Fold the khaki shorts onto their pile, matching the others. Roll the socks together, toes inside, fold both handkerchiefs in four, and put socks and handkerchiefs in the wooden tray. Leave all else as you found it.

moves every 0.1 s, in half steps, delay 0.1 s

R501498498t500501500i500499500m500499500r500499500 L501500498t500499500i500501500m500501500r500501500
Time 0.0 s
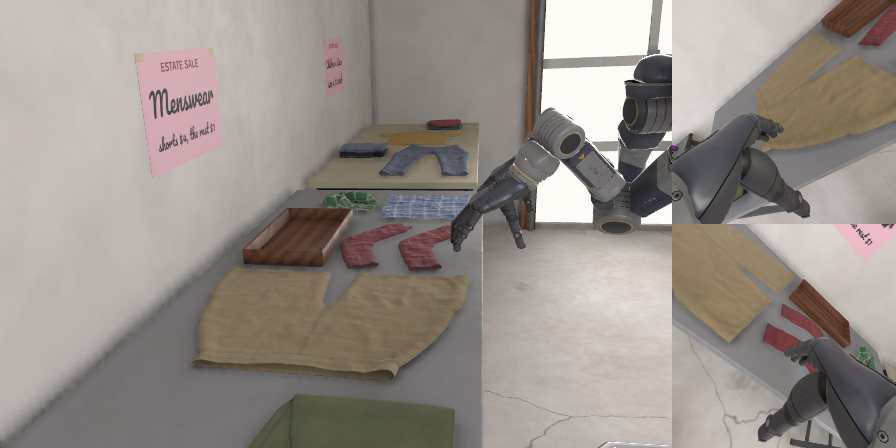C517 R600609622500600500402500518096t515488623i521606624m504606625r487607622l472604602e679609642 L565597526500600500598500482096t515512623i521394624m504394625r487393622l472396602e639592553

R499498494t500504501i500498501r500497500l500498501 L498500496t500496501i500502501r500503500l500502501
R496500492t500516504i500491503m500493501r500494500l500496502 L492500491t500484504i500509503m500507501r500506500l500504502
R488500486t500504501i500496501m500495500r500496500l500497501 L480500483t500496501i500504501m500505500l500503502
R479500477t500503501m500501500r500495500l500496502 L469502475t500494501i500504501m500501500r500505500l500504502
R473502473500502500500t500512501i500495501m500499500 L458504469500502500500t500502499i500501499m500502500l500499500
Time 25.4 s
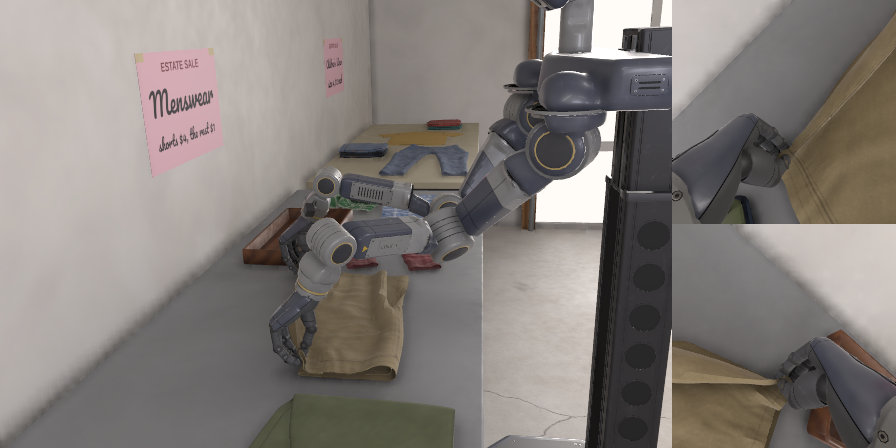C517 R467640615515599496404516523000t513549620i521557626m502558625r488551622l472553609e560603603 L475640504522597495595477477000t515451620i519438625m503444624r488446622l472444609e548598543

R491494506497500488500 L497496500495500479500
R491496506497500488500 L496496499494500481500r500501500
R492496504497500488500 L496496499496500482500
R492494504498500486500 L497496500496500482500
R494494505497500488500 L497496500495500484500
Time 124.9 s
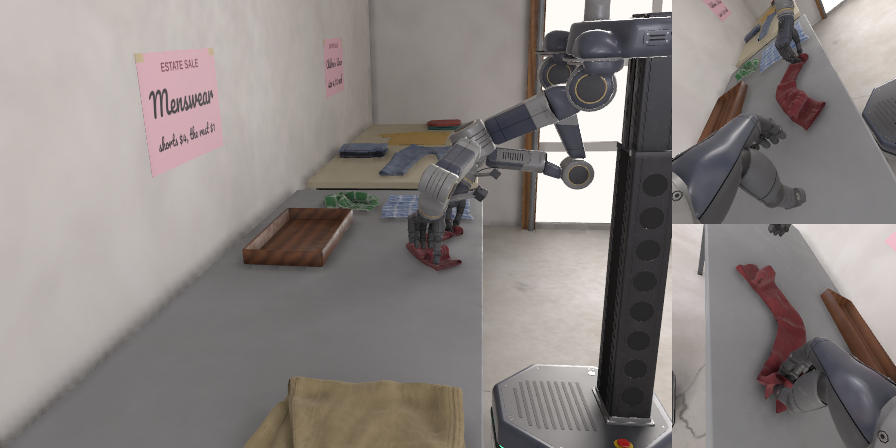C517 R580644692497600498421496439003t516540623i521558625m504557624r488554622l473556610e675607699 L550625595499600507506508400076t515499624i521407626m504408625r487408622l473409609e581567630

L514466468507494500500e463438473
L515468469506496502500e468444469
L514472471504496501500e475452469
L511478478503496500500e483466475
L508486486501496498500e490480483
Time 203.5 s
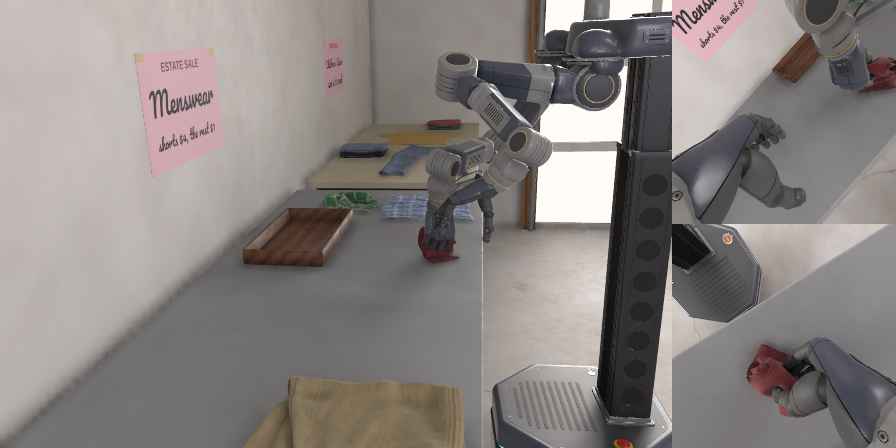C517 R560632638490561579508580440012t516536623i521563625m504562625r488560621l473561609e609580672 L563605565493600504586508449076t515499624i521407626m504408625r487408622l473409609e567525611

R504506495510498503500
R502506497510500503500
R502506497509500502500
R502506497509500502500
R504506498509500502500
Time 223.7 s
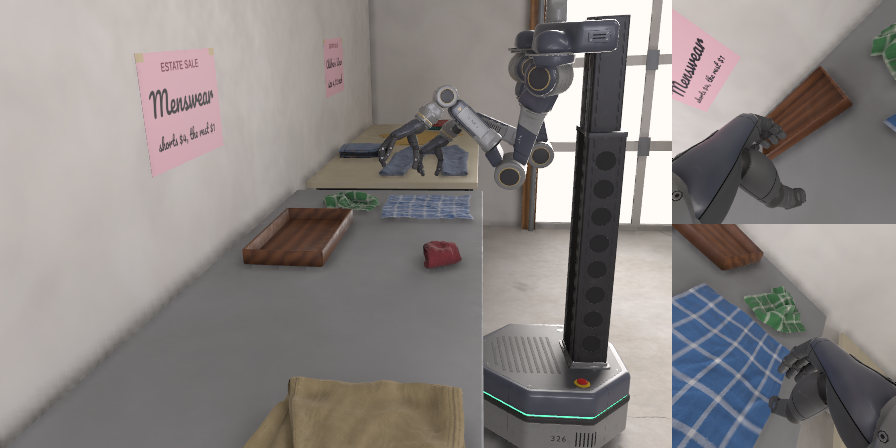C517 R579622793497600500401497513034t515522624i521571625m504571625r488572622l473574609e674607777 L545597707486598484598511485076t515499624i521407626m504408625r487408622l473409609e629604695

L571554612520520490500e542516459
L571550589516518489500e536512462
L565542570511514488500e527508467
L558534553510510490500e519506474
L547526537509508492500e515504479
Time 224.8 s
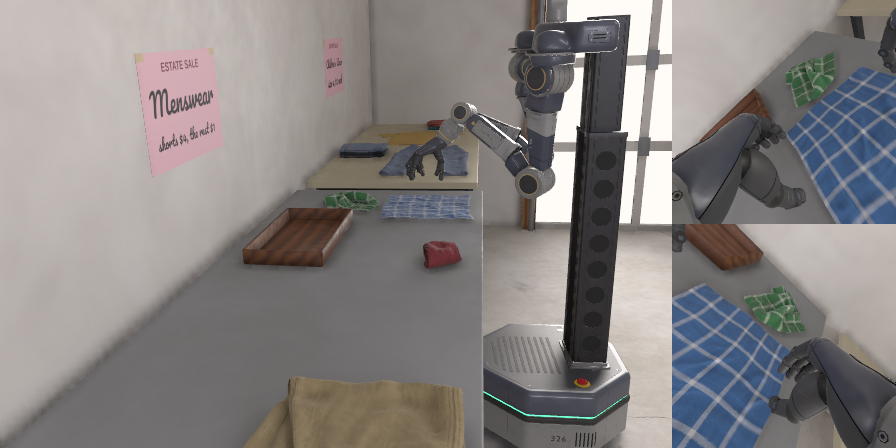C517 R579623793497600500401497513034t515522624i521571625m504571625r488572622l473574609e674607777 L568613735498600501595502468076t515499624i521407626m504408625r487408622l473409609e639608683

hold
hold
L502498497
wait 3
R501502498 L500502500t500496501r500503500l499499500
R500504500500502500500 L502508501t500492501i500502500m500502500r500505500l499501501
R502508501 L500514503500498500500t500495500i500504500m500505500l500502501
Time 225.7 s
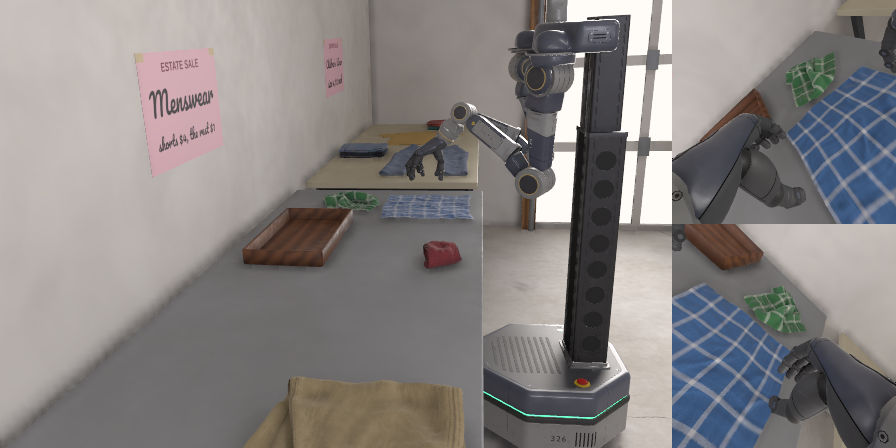C517 R579623793497600500401497513034t515522624i521571625m504571625r488572622l473574609e674607777 L568613735498600501595503468074t515497625i521407626m504408625r487409622l473409609e639608683

R502514501 L501520506t500497500i500504500m500505500r500505500l500505501
R503518502 L501526506500498500500t499497500i500504500m500505500r500504500l500504500
R500520503 L501530506500496500500t499496500i500504500m500505500r500505500l500502500
R500520503 L501530506i500504500m500505500r500505500l499498499
R502520501502502501500 L501530506502498501500t500497500i500508500m500505500r500505500l499501498
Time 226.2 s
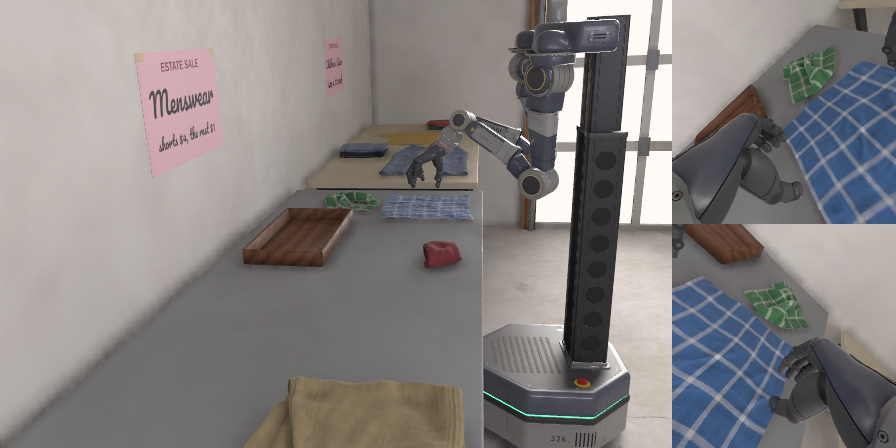C517 R579628793497600500401497514034t515522624i521571625m504571625r488572622l473574609e676607777 L567620737498600500596502471060t515490625i521414626m504415625r487417622l473417611e641608681

R502522501 L502530504502496501500t500497500i500504500m500505500r500504500l499503498
R502522501 L502532504500496500500t500496500i500505500m500505500r500505500l500501499
R502520501 L502532504500496500500t500496500i500505500m500505500r500505500l500490499
R502520501500502500500 L502532504t500496500m500505500r500505500
R502520501 L502530501500498500500t500496500i500505500m500505500r500504500
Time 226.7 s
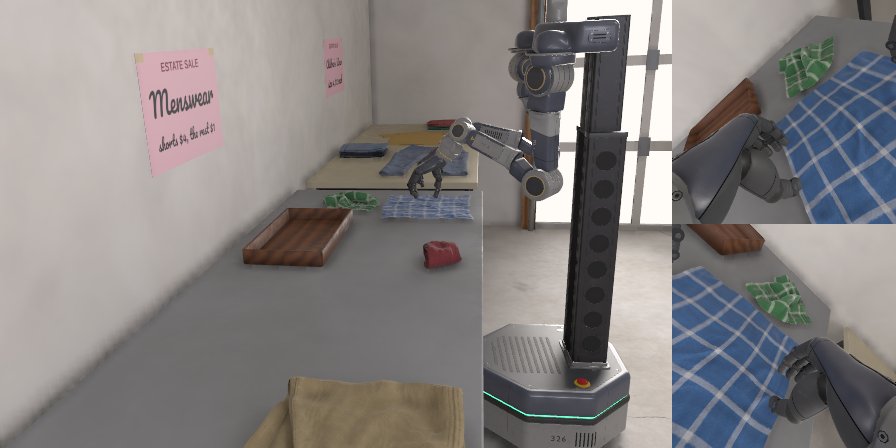C517 R579634794497600500401497515034t515522624i521571625m504571625r488572622l473574609e679606777 L567629738498600501596502474047t515485625i521423626m504423625r487424622l472412610e643609678

R503522500500500500500 L502530501t500495500i500505500m500504500
R503522500 L502532501t500495500m500503500
R500520500 L502532501t500499500m500501500
R501520498 L503532500t500494499i500504500m500502500
R501520498 L503530500t500498500i500502500m500501500l500507500
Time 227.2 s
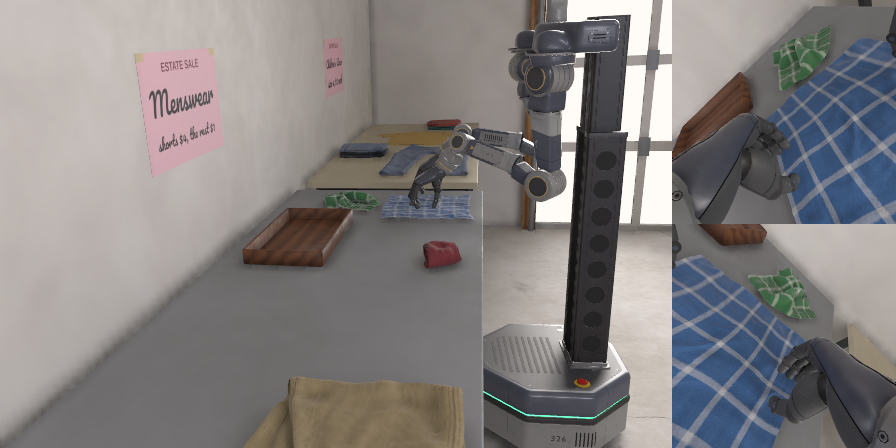C517 R579640794497600500401497515034t515522624i521571625m504571625r488572622l473574609e681606777 L567638739498600500597502474036t515479625i521428626m504428625r487428622l473410609e644609675

R503520500 L500526500t500499500i501500500l499514501
R503516500 L500522500i500498500m500499500l499512500
R501510498 L503516500
R501506498 L503510500l501504500
L501504498
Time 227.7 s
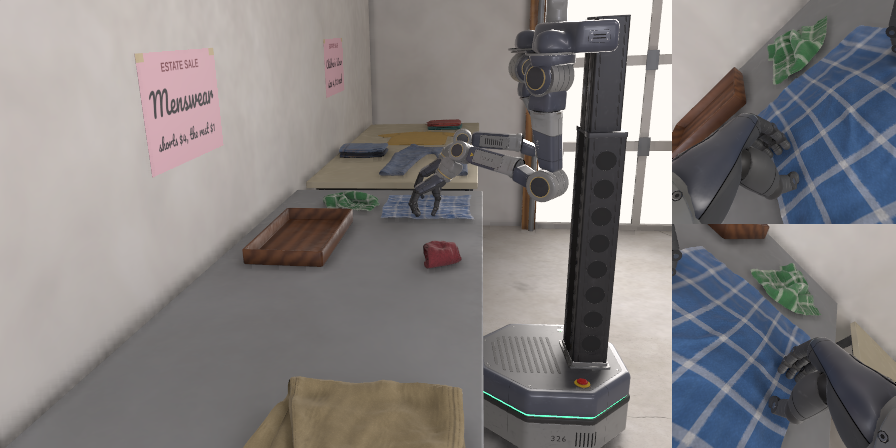C517 R579644794497600500401497515034t515522624i521571625m504571625r488572622l473574609e682605777 L567644739498600501597502474034t515477624i521429626m504429625r487428622l472424609e645608673

hold
hold
Rt500503500r500494500l500495500 Lt500498500i500502500m500501500r500507500l500506500
Rt501507499i500497500m500498500 Lt501493499i500505499m500502500
Rt501511498i500495499m500497499r500496500 Lt501489498i500506499m500503499
Rt501513497i500494499m500496499r500498500l500498500 Lt501488497i500506498m500504499r500502500l500503499
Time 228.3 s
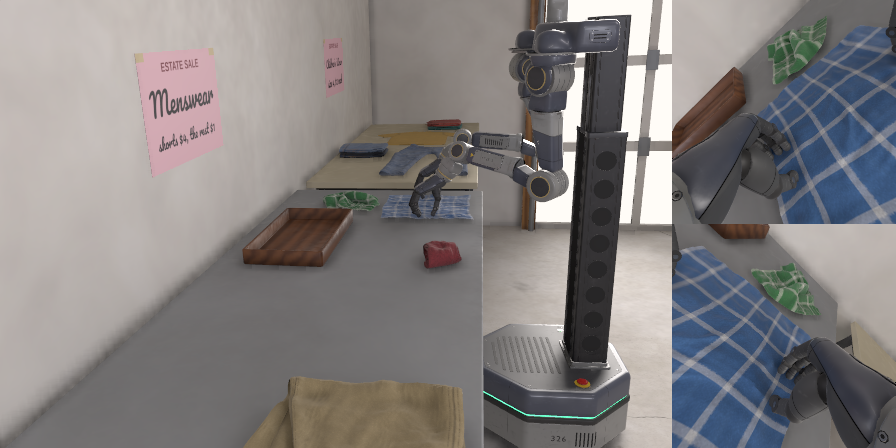C517 R579644794497600500401497515029t515526624i521569625m504570625r488567622l473569609e681605777 L568644739498600501597502474028t515474624i521432625m504430625r487434622l472431610e645608674

Rt501510498i500495499m500497499r500498500l500498500 Lt501491498i500505499m500504499r500502500
Rm500497500r500498500l500497500 Lt500496500r500502500l500502500
Rt499490502i500504501m500501501r500503500l500503500 Lt500501501i500501501r500502500l500502500
R503500500t499491502r500502500l500501500 Lm500501501r500503500l500503500
Rt499491502i500503501m500501501r500502500l500502500 Lt499503501r500503500l500503500
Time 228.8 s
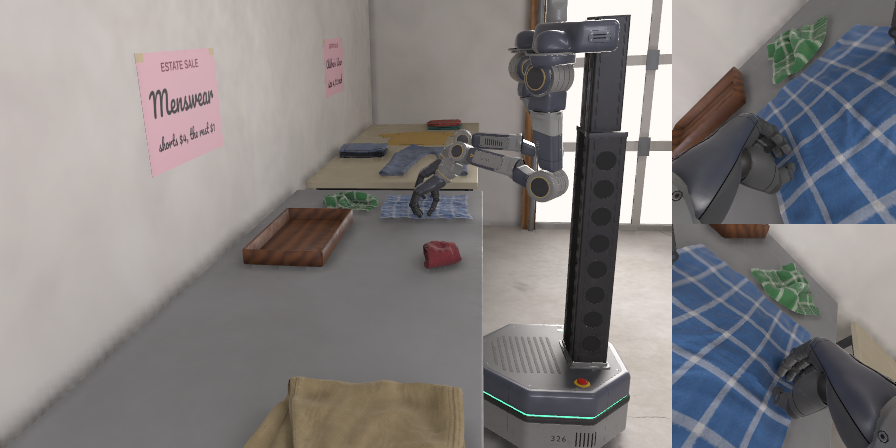C517 R579645794497600500401497515019t515533622i521566625m504567625r488566622l473569609e682605777 L567645739498600501597502474014t516464622i521437624m504434624r487437622l472435609e645609673

Rt500496502i500498501m500498501r500499500l500499500 Lt499503501
Rt500499501i500499500m500499500r500496500l500496500 Lt499503501i500499500r501500500l500499500
Rt501506499i500496499m500498499r500495500l500495500 Lt500504501i500498500r500497500l500497500
Rt501510498i500494499m500497499r500495500l500495500 Lt499505501r500495500l500495500
Ri500495499 Lt500504501i500498500r500498500l500499500
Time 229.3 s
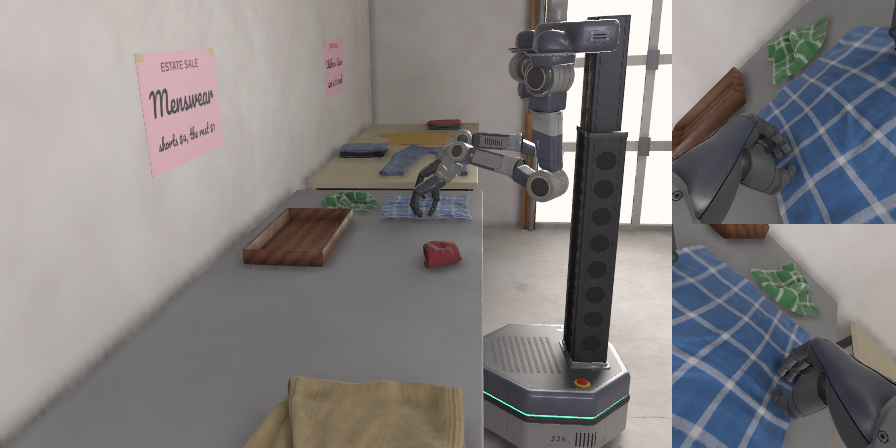C517 R579645794497600500401497515014t516536623i521563625m504565625r488562622l473564609e682605777 L567645739498600501597502474017t515467623i521436625m504435625r487436622l472434609e645608673

Rt500506498i500496499m500497499 Lt500498500i500501500m500501500r500503500l500504500
Rt500503499r500498500l500498500 Lt501493498i500504499m500502499
Rt500499500i500499500m500499500 Lt501489497i500506499m500503499
Rt500499501
Rt500502500i500498500m500499500 Lr500501500
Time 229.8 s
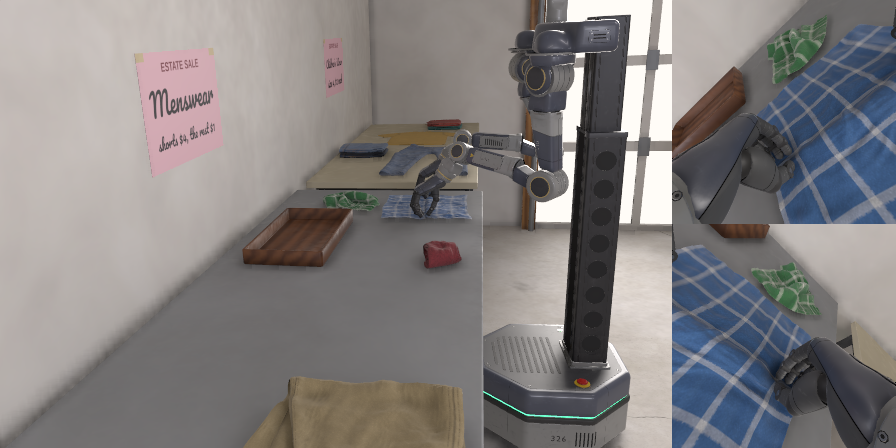C517 R579645794497600500401497515006t516540621i521560624m504562624r488559622l473561609e682605777 L567645739498600501597502474007t516460621i521440624m504437624r488439622l472438609e645609673

Rt500504499m500498500r500499500 Li500502500m500502500r500502500l500501500
Ri500497499l500499500 Lt500498500
Rt500503499m500498500r500499500l500498500 Ll500501500
Rr500499500 Lt500498500i500502500m500502500r500502500l500502500
Lt500498500
Rm500499500r500499500 Lm500502500r500502500l500502500
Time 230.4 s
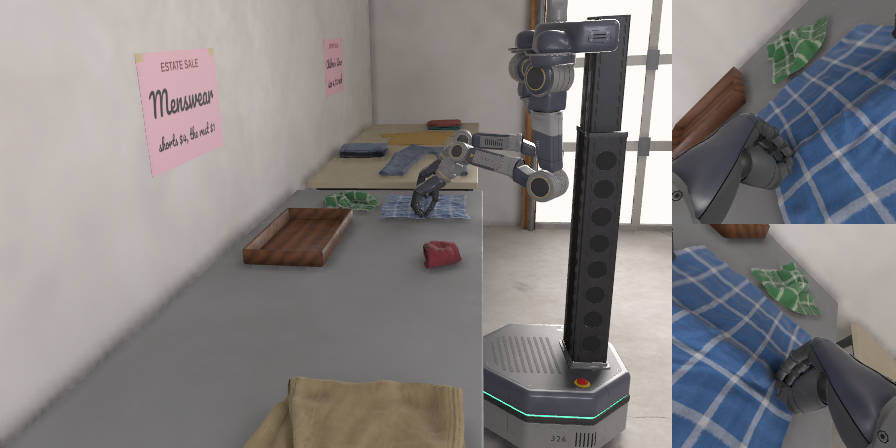C517 R579645794497600500401497515000t516544621i521557623m504559624r488558622l473559609e682605777 L567645739498600501597502474000t517456621i521443624m504440624r488442622l472440609e645608673

Rt500501500i500499500 Lt500498500i500502500m500502500r500502500
Lt500497499i500503499l500502500
Lm500502500r500502500
Rt500502500i500499500m500499500r500499500l500499500 Lt500497499i500503499l501502500
hold
Ri499498500
Rt500502499m500498500r500499500l500499500 Lt500497499m500501500r500501500
Li500504499
Rt500503499i500498499r500499500l500499500
Rr500499500 Ll500501500
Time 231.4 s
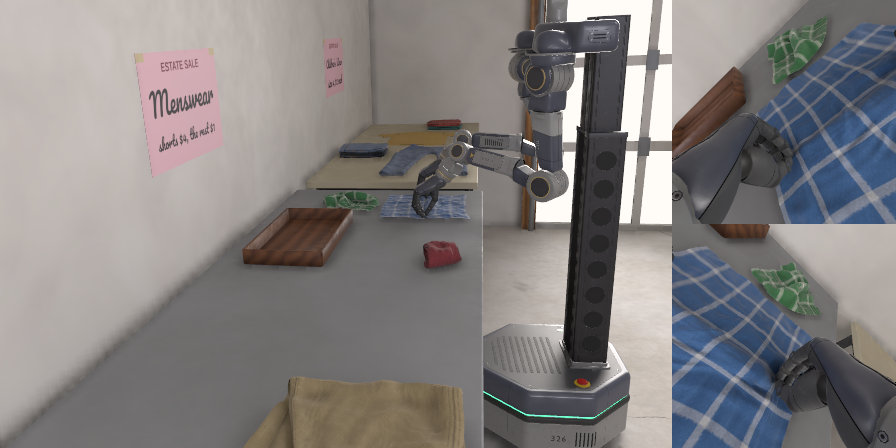C517 R579645794497600500401497515000t516545621i520556624m504557624r488556622l473558609e682605777 L567645739498600501597502474000t516454621i521444624m504444624r488446622l473444609e645608673

Lt500496499
hold
Lm500501500r500501500
Rl499499500 Li499504499
Ll500501500
Lt501496499i500505499
Lr500501500
Lt501495498i500505498
L502502501m500501500l500501500
Li499505498r500501500
L503502500
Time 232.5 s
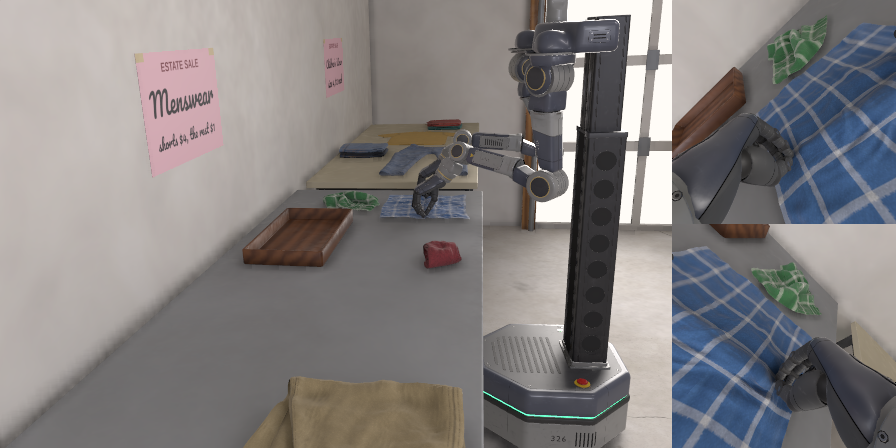C517 R579645794497600500401497515000t516546621i521557624m504557624r488555622l472556609e682605777 L567645739498600501597502474000t516454622i521445625m504446624r488448622l473446609e645608673

hold
hold
Lt501496499r500499500l500499500
Lt500501500i500502499m500499500r500497500l500497500
R501498498t500501500i500498500l500501500 L501500498t500510502i500497501m500495501r500492500l500493500
R501496498t499496502i500500501m500501501r500503500l500503500 L501498498t500512502i500495501m500494501r500492500l500493500
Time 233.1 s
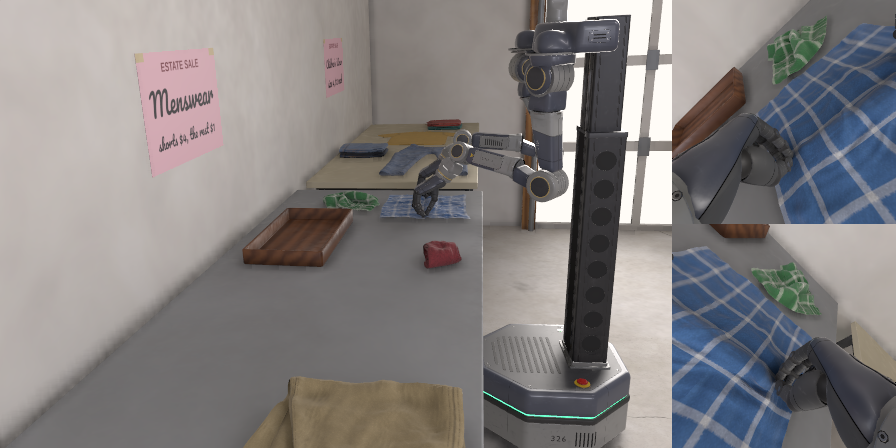C517 R579645794497600500401497515000t516546621i521557624m504557624r488555622l472556609e682605777 L567645739498600501597502474000t515456622i521445625m504445624r488447622l473445609e645608673

R500494500t499487503i500505501m500506501r500508500l500507500 L501496498t500512502i500491501m500492501r500491500l500492500
R500492500t499486503i500506501m500506501r500508500l500508500 L501494498i501491500l500494500
R501492498t500486502i500509501m500508501r500509500l500508500 L500492500t500507500i501493500m500494500r500494500l500493500
R501492498l500506500 L500492500t500505500i500497500r500496500
R500492500t500493500i500506500m500506500r500506500l500507500 L501494498t500506500i500496500m500495500r500494500l500494500
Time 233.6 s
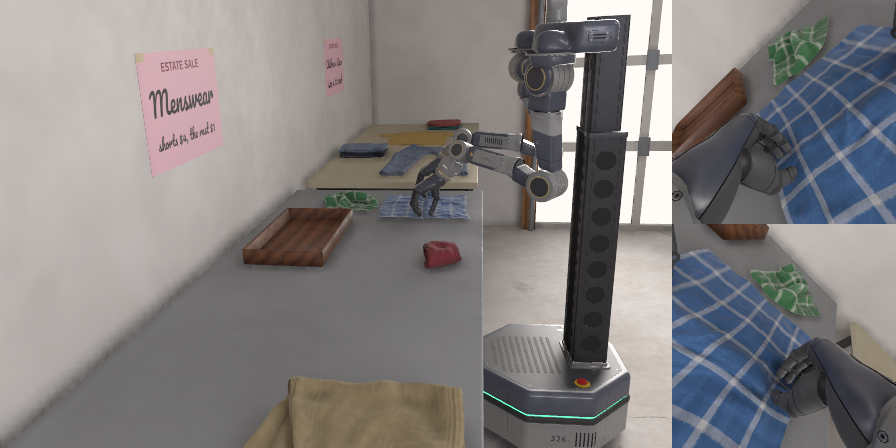C517 R579643794497600500401497515020t515530625i521565625m504565625r488565622l472566609e681605777 L567644739498600501597502474021t515471624i521434625m504435625r488435622l473433609e645609674

R500492500 L501494498r500496500
Rt500494500i500505500m500505500r500505500l500506500 L500494500t500506500i500495500m500495500r500494500l500494500
R501494498m500504500r500504500 L500492500l500496500
R500492500t500494500i500506500m500506500r500506500l500505500 Lt500506500i500494500m500494500r500495500l500495500
R500492500 L500494500500498500500i500496500
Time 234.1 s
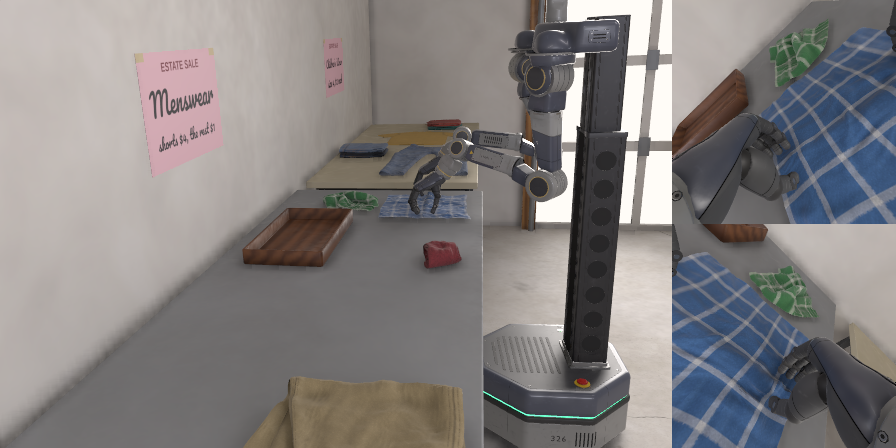C517 R578642794497600500401497515035t515522625i521572625m504572625r488572622l472575609e681606777 L567642739498600501597502474035t515478624i521428625m504428625r487427622l472425609e645609674

R500494500t500494500i500506500m500506500r500505500l500505500 L500492500t500506500i500494500m500494500r500495500l500494500
R500494500t500496500 L500492500r500496500l500496500
R500494500500502500500t500494500i500505500m500505500r500505500l500506500 L500494500500498500500t500506500i500495500m500495500r500494500l500495500
R498494499t500496500r500504500 L500494500l500496500
R498494499t500494500i500505500m500505500r500506500l501504500 L500494500500498500500t500506500i500495500m500495500r500494500l500494500
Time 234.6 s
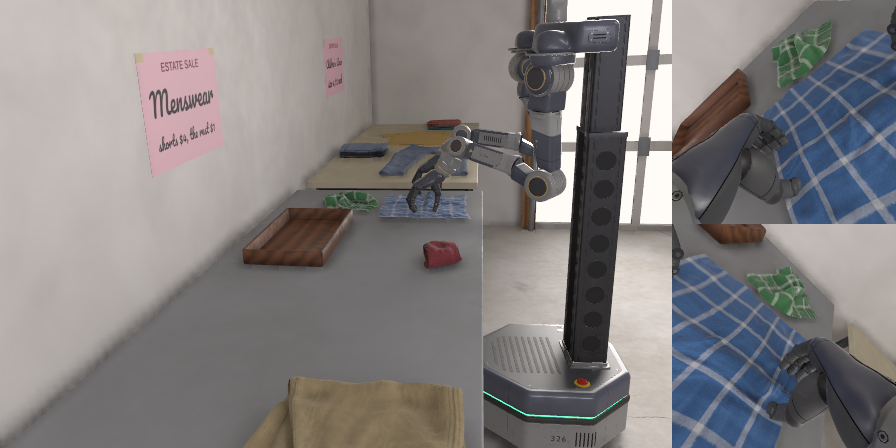C517 R578640795497600500401497516052t515513625i521580625m504581625r487581622l472583609e680606777 L567640739498600501597502476052t515487624i521420625m504420625r487419622l472417609e644609675

R497494500l500503500 L500494500i500496500m500496500r500496500l500497500
R497494500t500495500i500505500m500505500r500505500l500504500 L500494500500498500500t500505500i500495500m500495500r500496500l500496500
R498494499500502497500t500497500 L498494499500498500500t500503500l501499500
Ll500499500
R500498500 Lr500499500
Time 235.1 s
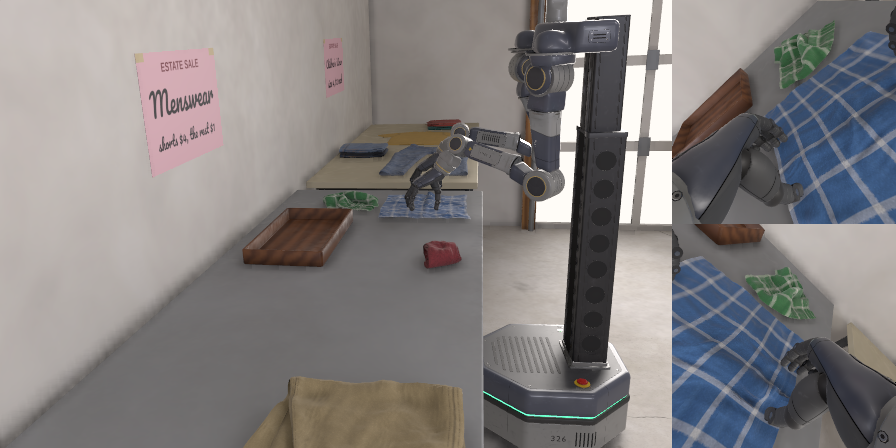C517 R577639795499600500401499517064t515508625i521586625m504586625r487587622l472589609e678606777 L566639739498600500597502478064t515492624i521414625m504414625r487414622l473412609e643609676

R500498500 Ll500499500
hold
hold
R501502498 L500502500
R500506500 L500506500
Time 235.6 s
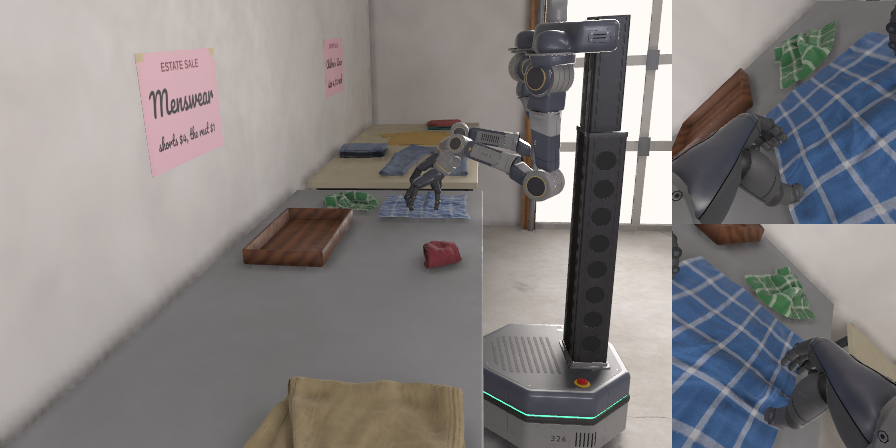C517 R577639795499600500401499517064t515507625i521586625m504586625r487587622l472589609e677606777 L566639739498600500597502478064t515493624i521414625m504414625r487413622l473411609e643609676

R500512500502502501500 L497512500
R500518500 L497518500
R498520499 L497518500
R497518500499502502500 L497518500
R497514500 L497514500
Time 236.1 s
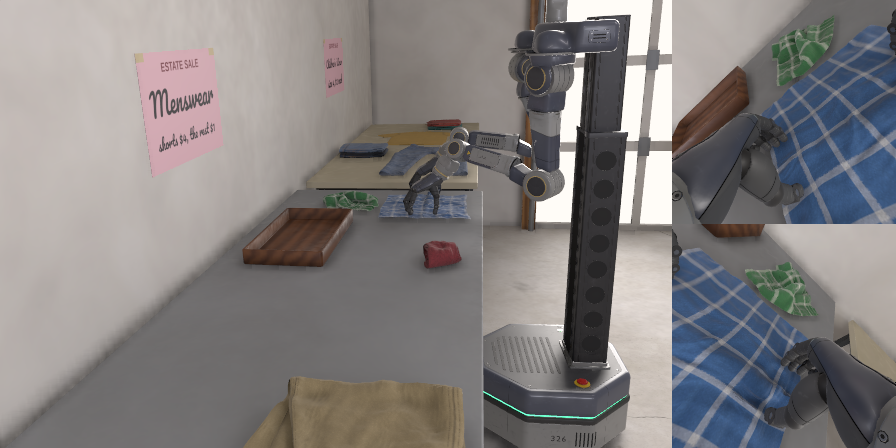C517 R576644795498600500402498518064t515507625i521586625m504586625r487587622l472589609e678606777 L565644740498600500597502478064t515493624i521414625m504414625r487413622l473411609e643609676

R500510500r500499500l500499500 L498508499t500498500i500501500r500503500l500502500
Rt501505500i500498500m500499500r500494500l500494500 L500506500
R500506500t501510500i500495500m500497500l500495500 L498506499t501493500i500503500m500502500r500506500l500505500
R497506500t501513500i500494500m500496500 L497506500t501487500i500505500m500503500
Rt501510500r500497500l500498500 L497506500500498503500t501484500i500507500m500504500l500503500
